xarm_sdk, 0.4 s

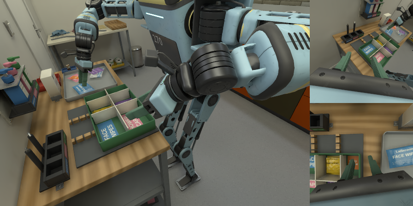R 496 -168 959, 36 11 -93, 27 -96 -1, 40. L 359 364 1097, 56 -61 -57, -73 -68 1, 60. Base. Camera 440 701 1352, -29 -75 -59, -90 42 -9
right.set_servo_cartesian([496.0, -167.8, 958.9, -179.2, -21.9, 15.5])
right.set_gripper_position(310)
left.set_servo_cartesian([358.7, 363.9, 1096.6, 178.5, -55.3, -45.6])
left.set_gripper_position(464)
base.move(0.0, 0.0, 0.0)

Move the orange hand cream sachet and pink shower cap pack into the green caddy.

right.set_servo_cartesian([510.1, -244.4, 959.1, -179.9, -20.9, -1.3])
left.set_servo_cartesian([359.0, 363.6, 1096.0, 178.4, -55.2, -45.5])
base.move(-0.1, -0.1, 0.0)
